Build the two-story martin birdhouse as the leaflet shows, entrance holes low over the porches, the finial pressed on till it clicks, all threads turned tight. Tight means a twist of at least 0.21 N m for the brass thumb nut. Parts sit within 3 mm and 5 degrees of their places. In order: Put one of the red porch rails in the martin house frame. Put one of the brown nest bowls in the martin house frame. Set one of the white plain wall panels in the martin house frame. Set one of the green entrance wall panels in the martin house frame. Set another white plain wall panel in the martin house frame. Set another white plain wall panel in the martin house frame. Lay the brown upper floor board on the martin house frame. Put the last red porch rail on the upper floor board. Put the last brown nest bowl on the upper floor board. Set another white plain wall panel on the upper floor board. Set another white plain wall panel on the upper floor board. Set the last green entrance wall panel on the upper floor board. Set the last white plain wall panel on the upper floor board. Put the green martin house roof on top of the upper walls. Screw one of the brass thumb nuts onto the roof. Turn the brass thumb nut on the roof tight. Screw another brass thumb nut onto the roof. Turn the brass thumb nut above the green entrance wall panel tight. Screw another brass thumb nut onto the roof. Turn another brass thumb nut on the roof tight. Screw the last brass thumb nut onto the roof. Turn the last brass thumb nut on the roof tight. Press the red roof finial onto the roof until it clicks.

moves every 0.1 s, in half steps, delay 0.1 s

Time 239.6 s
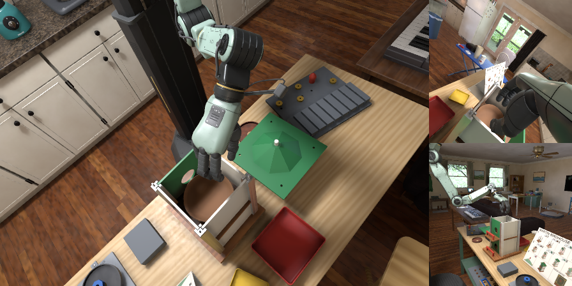C558 R482636319494599485444484419039t519527649i530586650m508585650r487549580e464617426

R563516559502496502500t500503500i500495500m500497500
R561524559502496502500i500498500
R557534558504496502500t501510498i500494499m500495499r500500497
R554542554504496500500t500502500i500499500m500499500r500500499
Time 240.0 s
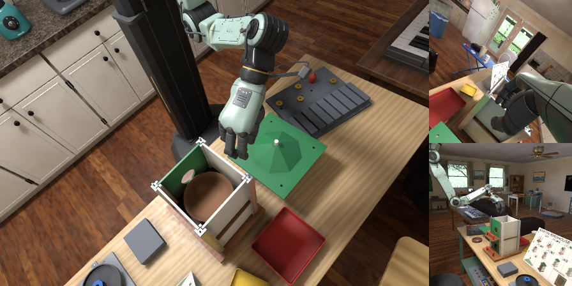C558 R497641334492599486446484417028t519533649i530579650m508579649r486549579e467620436

R550550552504496498500r500500501
R548552550504496498500r500500502
R544556548506496498500r500500501
R542558544506494498500
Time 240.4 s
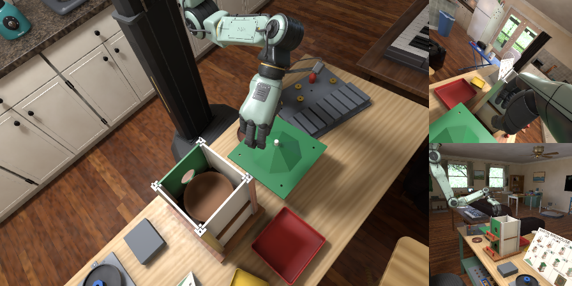C558 R506652344493599488448486416027t519533649i530579650m508579650r487549580e467621441

R536556542
R530550537504496498500
R525542529
R519534525504498498500
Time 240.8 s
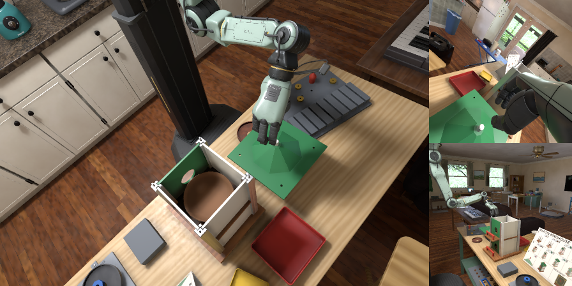C558 R514663353494599491451489414027t519533649i530579650m508579650r487549580e467622446

R513524517
R509514512
R504506506
R500502502
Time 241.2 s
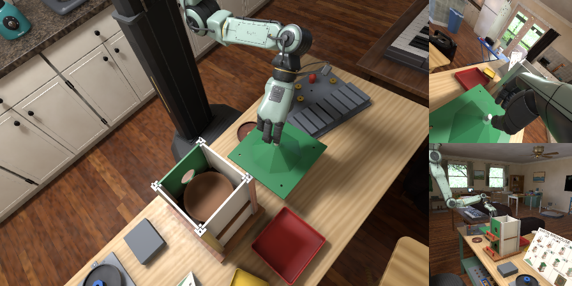C558 R517668357495600492451490413027t519533649i530579650m508579650r487549580e467622447

hold
hold
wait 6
R500508500
R500516500500498498500
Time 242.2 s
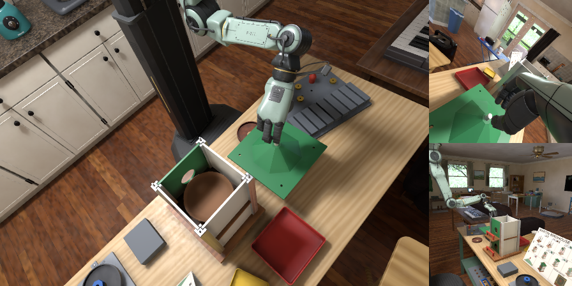C558 R516668357495600492451491413027t519533649i530579650m508579650r487549580e467623447

R502528498
R502536498
R500536498
R500534500
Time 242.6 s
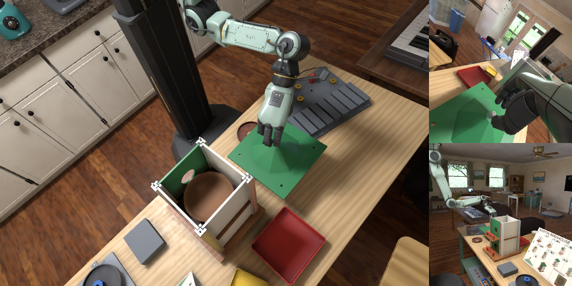C558 R517674356496600492452491413027t519533649i530579650m508579650r487549580e466623447

R500526500
R500518500
hold
R500502500
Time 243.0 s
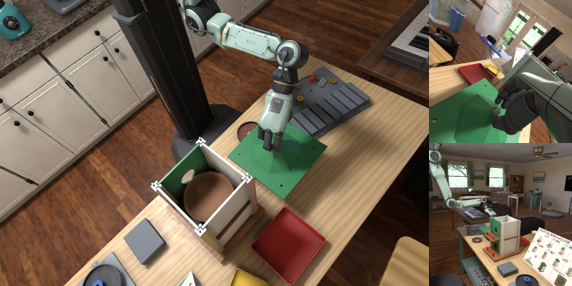C558 R517680356496600492452491413027t519533649i530579650m508579650r487549580e466623447

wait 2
Rt500504500i500496500m500497500
Rt500506500i500495500m500496500
Ri500495500m500496500
Rt500505500i500495500m500496500
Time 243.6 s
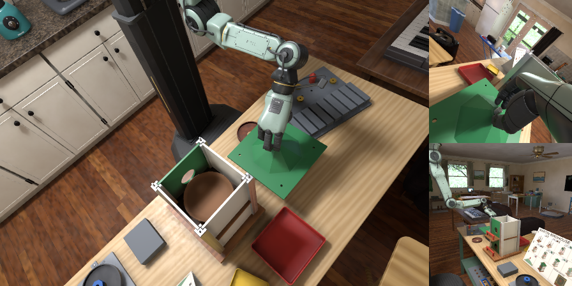C558 R517680356496600492452491413022t519536649i530576650m508577650r487549580e466623448

Rt500505500i500495500m500496500
Rt500505500i500495500m500495500
Rt500505500i500494500m500495500
Rt500500499i500494500m500495500
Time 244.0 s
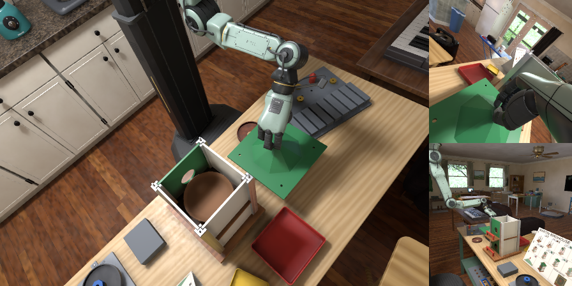C558 R517680356496600492452491413010t519541649i530569650m508571650r487549580e466623448

Rt500499499i500494499m500495500
Ri500499499m500495500
Rt500503499i500498499m500500499
Rt501510498i499496499m500499499r500500498
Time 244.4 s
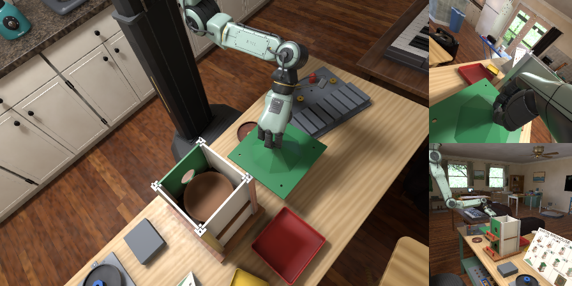C558 R517680356496600492452491413006t519540648i531565650m508566650r487549580e466623447

Rt501513497i499494499m500498498r500500496
Ri499494498m500496498
Rm500495498r500500496
Rr500500497
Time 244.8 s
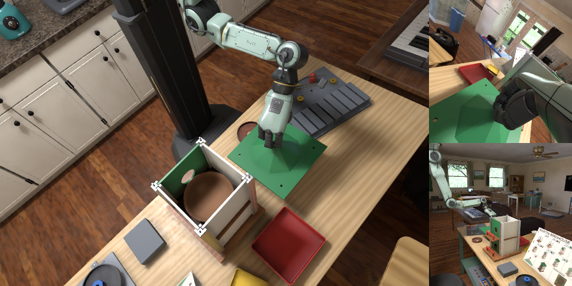C558 R517680356496600492452491413003t519544648i531564650m508567649r487549576e466623448

Rr500500497
Rr500501497
hold
R500496500r500501497
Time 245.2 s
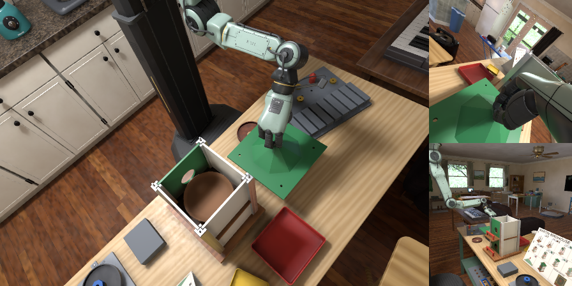C558 R517680356496600492452491413003t519544648i531564650m508567650r487549572e466623448

R500490500
R500486500t502511497i498495498m500494497r500501497
R500482500t502512496i498494498
R500476500t502514496i498493498m499493497r500501498
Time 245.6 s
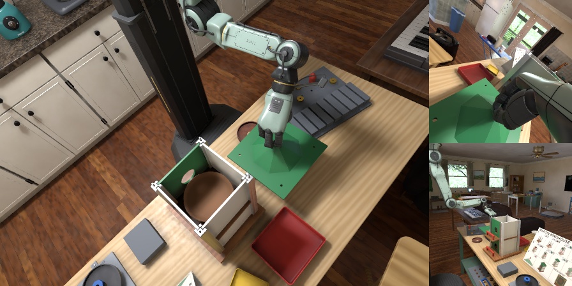C558 R517679356496600492452491413003t519544648i531564650m508567650r486550569e466623448

R500468500t502514495m499492496r500501499
R498458500t502515495i498492497
R498446500
R496432498502500502500
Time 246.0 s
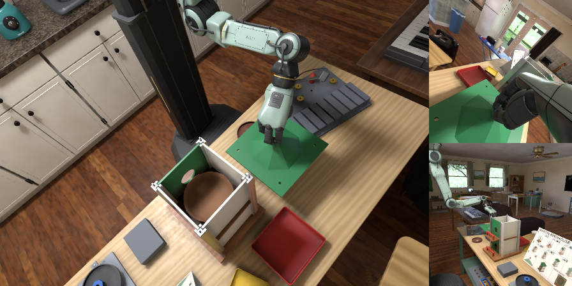C558 R516671356496600492452491413002t520544648i531564650m508566649r486551568e466623448

R496418498502500504500
R494408498500498504500
R494406496
R492406494500498504500
